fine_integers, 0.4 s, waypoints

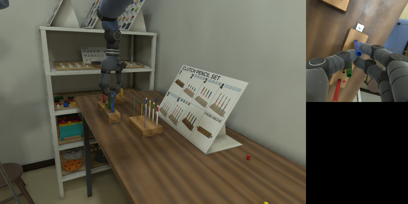R 620 -27 133, -6 -6 -100, -98 -16 7, 0, tips 0 -11 176, 15 13 178, -15 4 175. Base. Camera 178 -846 412, 62 72 -32, 77 -64 5
62043,-2675,13301,23291,-19790,-174,0,0,-1081,17570,1517,1348,17786,-1517,363,17528,0,0,0

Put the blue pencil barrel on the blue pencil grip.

62097,-2676,13410,23307,-19776,-209,0,0,-373,17293,1517,118,17311,-1517,312,17516,-15,20,0
